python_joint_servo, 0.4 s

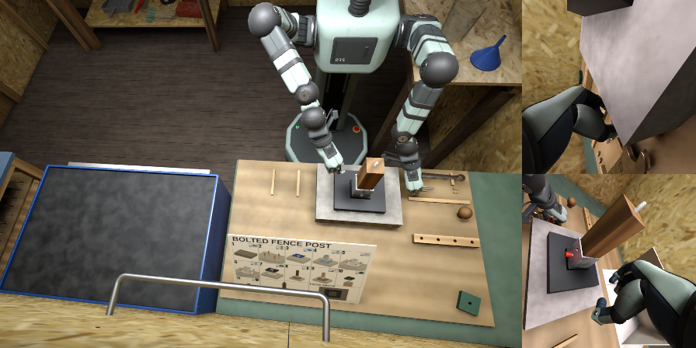R joints 142 16 34 102 15 -15 -38, 543 -60 227, 0 0 -100, 77 64 0, 20, tips 14 17 90, 14 62 92, 5 36 62, -8 34 56. L joints 120 -3 8 108 35 22 2, 524 272 24, -3 45 -89, -100 -6 1, 13, tips 12 -22 104, 13 -57 105, 5 -36 63, -8 -34 55. Torso joints 707. Base. Camera 957 -166 1136, -37 -12 -92, -10 99 -9
right.servo_j([2.479, 0.282, 0.590, 1.774, 0.262, -0.257, -0.670])
right.gripper.move(0.020)
right.move_thumb(0.014, 0.017, 0.090)
right.move_index(0.014, 0.062, 0.092)
right.move_middle(0.005, 0.036, 0.062)
right.move_ring(-0.008, 0.034, 0.056)
left.servo_j([2.091, -0.044, 0.145, 1.879, 0.607, 0.385, 0.034])
left.gripper.move(0.013)
left.move_thumb(0.012, -0.022, 0.104)
left.move_index(0.013, -0.057, 0.105)
left.move_middle(0.005, -0.036, 0.063)
left.move_ring(-0.008, -0.034, 0.055)
torso.move(0.707)
base.move(0.000, 0.000, 0.000)

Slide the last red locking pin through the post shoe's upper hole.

right.servo_j([2.478, 0.282, 0.589, 1.771, 0.261, -0.258, -0.670])
right.move_thumb(0.014, 0.016, 0.090)
right.move_index(0.014, 0.062, 0.091)
right.move_middle(0.005, 0.037, 0.062)
right.move_ring(-0.008, 0.034, 0.055)
left.servo_j([2.087, -0.044, 0.145, 1.876, 0.605, 0.385, 0.033])
left.gripper.move(0.006)
left.move_thumb(0.012, -0.026, 0.104)
left.move_index(0.013, -0.052, 0.105)
left.move_middle(0.005, -0.037, 0.062)
